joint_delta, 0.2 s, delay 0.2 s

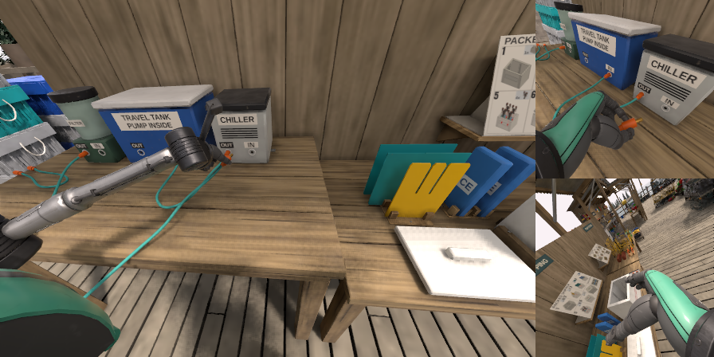R joints 58 119 17 125 85 -99 137, 329 -397 529, 92 -1 -39, -5 -100 -7, 96, tips 15 -12 123, 21 106 124, 4 106 125, -13 107 122, -28 104 102. L joints 43 71 -30 130 29 -89 129, 537 326 137, 63 -21 -74, -31 -95 1, 5, tips 17 -33 124, 16 -61 125, 7 -45 62, -10 -43 55, -22 -42 51. Torso joints 213. Base. Head 20 30. Camera 156 31 424, 72 30 -62, 34 -94 -6

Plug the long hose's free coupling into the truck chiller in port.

R501499499500500500499500 L609282394334355364500495t503482494i503517494m499500500r500500500l500500500 B500500500 E500500
